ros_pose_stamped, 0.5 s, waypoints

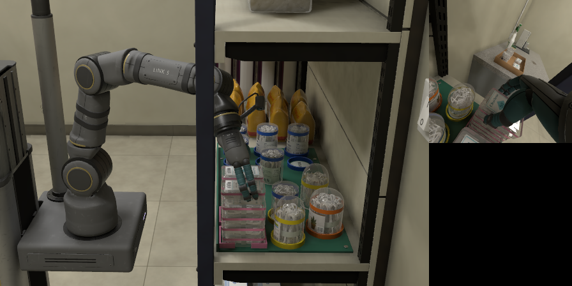R 452 -288 120, 33 0 -94, 1 -100 0, 49, tips 14 8 105, 18 70 105, 3 70 105. Base. Camera 399 -1247 631, -2 92 -40, 100 2 0
pose: {position: {x: 0.4525, y: -0.2878, z: 0.1197}, orientation: {x: -0.986, y: -0.005, z: -0.167, w: 0.001}}
gripper: {position: 0.0494}
thumb: {thumb_x: 0.0136, thumb_y: 0.0084, thumb_z: 0.1049}
index: {index_x: 0.0176, index_y: 0.0702, index_z: 0.1052}
middle: {middle_x: 0.0035, middle_y: 0.0705, middle_z: 0.1051}
base: {forward: 0.0000, left: 0.0000, turn_left: 0.000}

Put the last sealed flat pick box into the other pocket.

pose: {position: {x: 0.4547, y: -0.2872, z: 0.1124}, orientation: {x: -0.992, y: -0.009, z: -0.128, w: 0.001}}
gripper: {position: 0.0350}
thumb: {thumb_x: 0.0136, thumb_y: 0.0184, thumb_z: 0.1039}
index: {index_x: 0.0176, index_y: 0.0632, index_z: 0.1052}
middle: {middle_x: 0.0035, middle_y: 0.0657, middle_z: 0.1044}
